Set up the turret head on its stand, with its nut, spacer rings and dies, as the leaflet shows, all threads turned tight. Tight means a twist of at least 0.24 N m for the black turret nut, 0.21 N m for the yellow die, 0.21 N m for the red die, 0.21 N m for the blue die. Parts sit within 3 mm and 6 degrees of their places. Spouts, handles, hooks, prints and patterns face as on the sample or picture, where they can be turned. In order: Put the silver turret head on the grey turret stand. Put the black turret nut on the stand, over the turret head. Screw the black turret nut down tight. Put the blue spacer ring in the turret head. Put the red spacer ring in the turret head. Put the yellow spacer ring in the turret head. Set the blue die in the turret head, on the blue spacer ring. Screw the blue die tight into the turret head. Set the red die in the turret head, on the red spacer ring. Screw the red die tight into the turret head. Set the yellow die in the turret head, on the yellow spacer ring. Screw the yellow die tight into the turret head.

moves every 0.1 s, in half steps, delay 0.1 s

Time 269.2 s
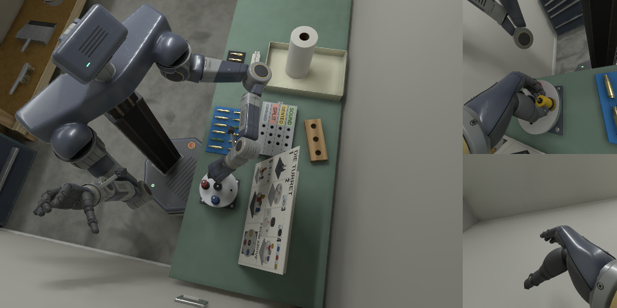C569 R402661278545450426460415534096t515488623i521606624m504606625r487607622l472604602e388786317 L469788339500600500595500532020t516471624i524436626m506436625r490460566l479461559e506744419

L497498501500506500500r500500497l501500497
L496498501500520500500t505460480i497519493m500519491r500500497
L496498499500534500500t504461481r500500497l501499498e503488467
L496498501500550500500t503463482m501517492r500500497l500500498
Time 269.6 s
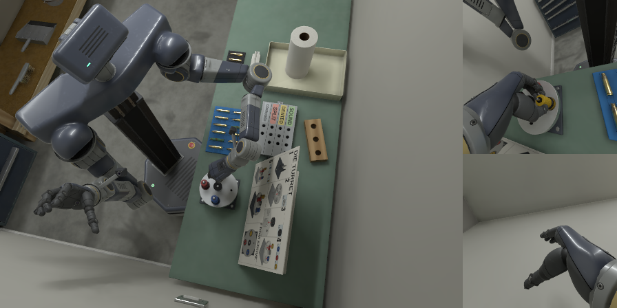C569 R402661278545450426460415534096t515488623i521606624m504606625r487607622l472604602e388786317 L469788339500600500597500525017t517469624i523436625m505437625r490460562l479461556e506744417

L496498501500562500500t500465483i498518493m501516492l500500498
L496498501500566500500t497468486i498517494m500514494r500499497l500500498e495480433
L495498502500564500500t494470487i498516494m500512494l500499498
L495498502500552500500t492471488i497515495m500510495
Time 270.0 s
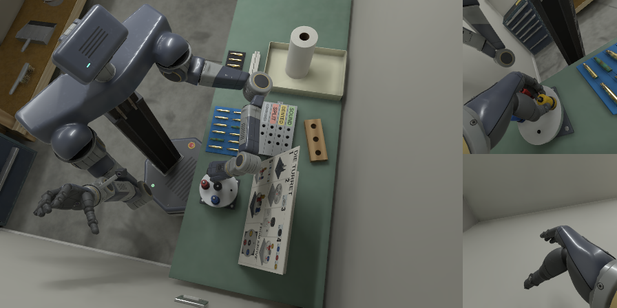C569 R402662278545450426460415534096t515488623i521606624m504606625r487607622l472604602e388786317 L469788338500600500599500483016t523469624i524436625m506439624r490460558l479460553e506740405

L496498501501536498500t490473489m501508496r499499499l500499499
L497498503501520498500t488474489l500499499
Lt486474490m501507497r500499499
Lm501506497r500498499
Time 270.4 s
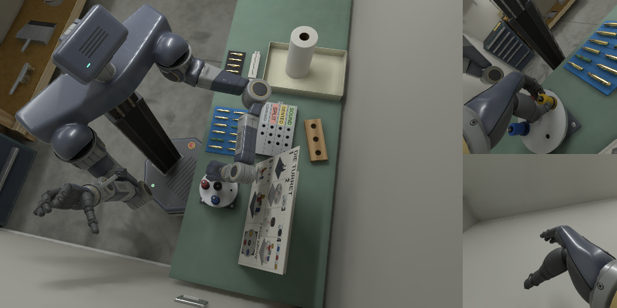C569 R402661278545450426460415534096t515488623i521606624m504606625r487607622l472604602e388786317 L469788338500600499590500457016t525468624i523435625m505441624r490459557l478459551e505738397

Lt485474490
L499498504500500500500t493483494i499510497m501504498r500499500
L500498506500496500500t497496499i500502500m500501500r500501500
L501498509502488501500t500501500i500499500m500499500e504498512
L501498509503472499500t500502500i500498500m500498500r500501500e507502528
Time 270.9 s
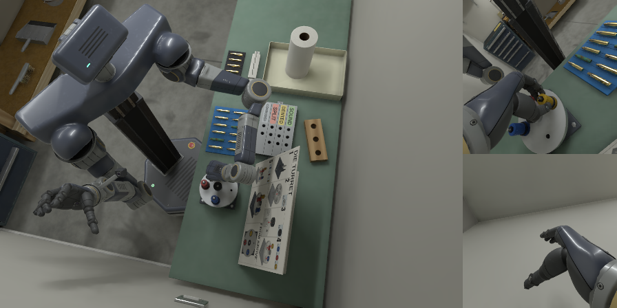C569 R401661278545450426460415534096t515488623i521606624m504606625r487607622l472604602e388786317 L469788338500600499591500458017t525469624i523434625m505441624r490457556l478458551e505739398

L500500506501450498500t501503500i500496500m500496500e509512548
L500500506500424500500t500505500i500495500m500494500r500500501l500500501
L501500504500412500500t495505500i500497500m501492500r500500504l500501504e505524584
L501498503498426499500t492503500i500499500r500501503l500501503
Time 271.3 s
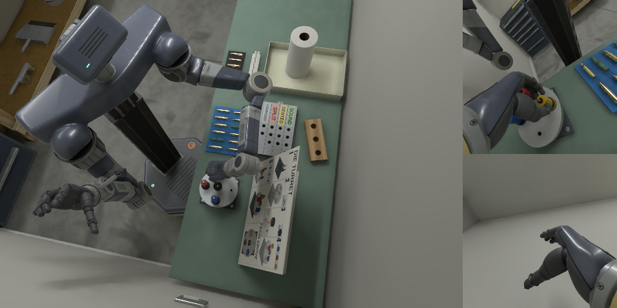C569 R401661278545450426460415534096t515488623i521606624m504606625r487607622l472604602e388786317 L469788339500600500600500494026t525474624i523430626m505436625r490458556l478459551e506741408

L497498501498448499500t491494500i500507500m501504501r500501508l501502507
L498498499500472500500t494491500i500512500m500510501r500501507
Lt498493498i500503499m500502499
Lt501480494i499507497m500507496r500500499l500500499
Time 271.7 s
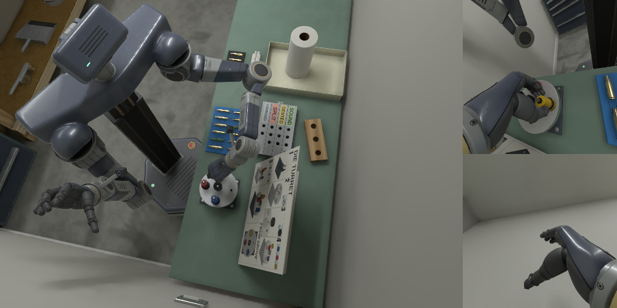C569 R402661278545450426460415534096t515488623i521606624m504606625r487607622l472604602e388786317 L469788339500600500594500535022t516472625i524435626m506435626r490460564l479461558e506744420

Lt503466485i498514494m499514492r500500497l500500497
Lt504460480i497519492m499518491l501500497
Lt504462481r500500497l501499497
Lt504462481i497520492m500519491r500500497
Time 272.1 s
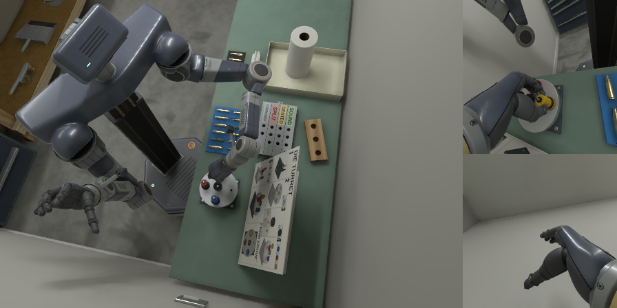C569 R402661278545450426460415534096t515488623i521606624m504606625r487607622l472604602e388786317 L469788339500600500594500535018t516468624i524436625m505436624r490460563l479461557e506744420

L496498499500506500500l500500498
L496498499500520500500r500500497l500500498e503490478
L496498501500536500500l500500498
L496498501500554500500
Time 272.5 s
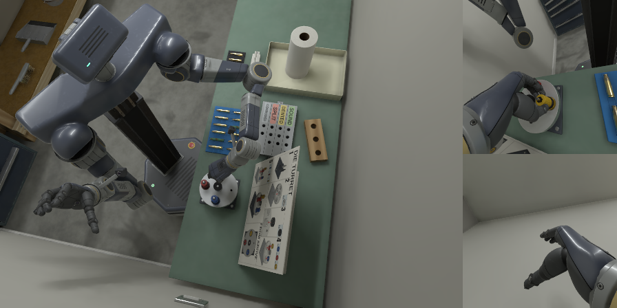C569 R402661278545450426460415534096t515488623i521606624m504606625r487607622l472604602e388786317 L469788339500600500596500529018t518469624i524436625m506436624r490460560l479460554e506743418

L495498502500566500500t500461480m499517492r500499498l500499498e499482434
L495498502500570500500
L495498502502568501500t494462481i497521492m500514493
L495498502502556501500i497522492r499499499l500499499e492478444
